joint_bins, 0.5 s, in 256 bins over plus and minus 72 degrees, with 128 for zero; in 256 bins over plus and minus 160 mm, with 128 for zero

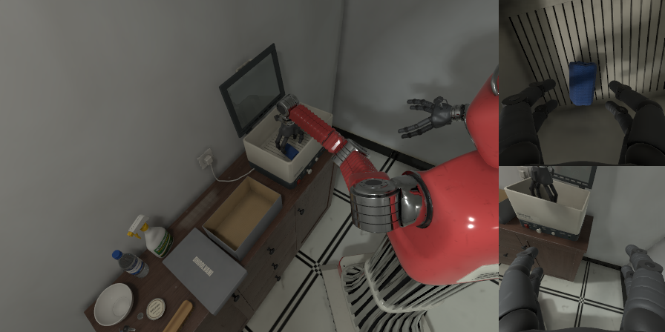R joints 37 58 -49 125 56 -38 85, 501 -121 294, 56 66 -50, 82 -53 21, 126, tips 18 -74 147, 18 74 146, -18 74 147, -18 -74 147. L joints 54 -14 46 69 135 102 -93, 592 346 159, 0 0 -100, 54 -84 0, 80, tips 18 49 147, 18 -48 147, -18 -48 147, -18 48 147. Torso joints 570. Camera -257 468 1103, 63 7 -78, -9 -98 -16

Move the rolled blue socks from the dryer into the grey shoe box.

128 128 128 128 128 128 128 255 128 128 128 128 128 128 128 128 128 128 128 128 124 129 131 121 130 118 131 121 128 118 128 128 138 128 128 138 128 128 118 128 128
